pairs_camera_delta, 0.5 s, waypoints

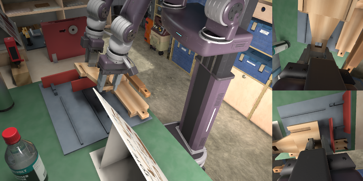R -191 -109 858, -25 82 51, -51 -56 65, 28. L -104 -14 746, -31 75 59, 83 -9 56, 46. Camera 656, 4 -77 -63

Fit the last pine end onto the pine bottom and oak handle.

R: position x=+0 y=+0 z=+0 rotation rx=-0.1 ry=-0.2 rz=+0.1 grip=-28 | L: position x=+0 y=+0 z=-1 rotation rx=+0.3 ry=-0.3 rz=+0.1 grip=-9
